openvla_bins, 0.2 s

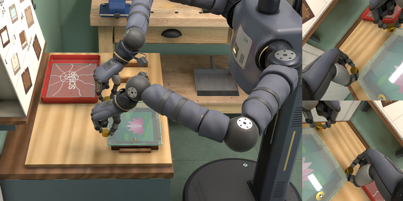R -149 -12 1705, -4 81 59, -89 24 -39, 9, tips 15 30 124, 16 63 125, 7 45 63, -10 42 56, -22 41 51. L -140 94 1562, -4 81 59, 96 20 -21, 8, tips 15 -31 124, 15 -63 124, 6 -45 63, -10 -41 56, -22 -41 51. Base. Camera 1092, 3 -80 -59

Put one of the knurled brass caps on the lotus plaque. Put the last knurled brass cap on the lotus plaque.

163 127 129 128 129 127 0 128 128 128 128 128 128 128 128 128 128 128 128 128 128 128 162 127 129 128 128 128 0 128 128 128 128 128 128 128 128 128 128 127 127 128 127 128 128 128 128
